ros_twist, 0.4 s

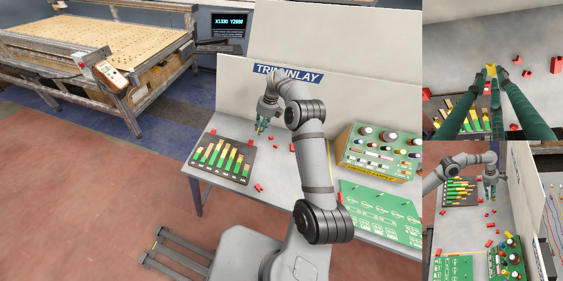R 666 158 52, 1 0 -100, 57 -82 1, 27. Base. Camera 13 197 680, 60 23 -77, 35 -94 0

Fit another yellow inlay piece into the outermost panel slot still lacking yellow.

twist: {linear: {x: -0.141, y: -0.013, z: 0.014}, angular: {x: -0.01, y: 0.01, z: 1.83}}
gripper: {position: 0.024}
cmd_vel: {linear: {x: 0.000, y: 0.000}, angular: {z: 0.000}}
